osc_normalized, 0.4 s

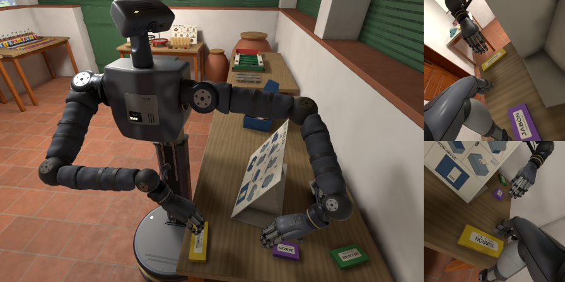R 339 208 90, 3 4 -100, 5 100 4, 83, tips 15 -2 124, 21 96 125, 4 96 125, -12 96 122, -27 93 108. L 348 528 99, -1 -3 -100, -10 100 -3, 96, tips 15 12 123, 21 -106 124, 4 -106 125, -13 -107 121, -27 -101 104. Base. Camera 804 379 780, -81 -14 -57, -18 98 0

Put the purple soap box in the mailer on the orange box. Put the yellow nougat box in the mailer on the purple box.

[-0.101, 0.292, -0.159, -0.059, 0.034, 0.185, -0.72, 0.000, 0.000, 0.000, 0.000, 0.000, 0.000, 0.000, 0.000, 0.000, 0.000, 0.000, 0.000, 0.000, 0.000, 0.000, -0.138, 0.199, -0.206, 0.026, -0.015, -0.221, -1.00, 0.000, 0.000, 0.000, 0.000, 0.000, 0.000, 0.000, 0.000, 0.000, 0.000, 0.000, 0.000, 0.000, 0.000, 0.000, 0.000, 0.000, 0.000]
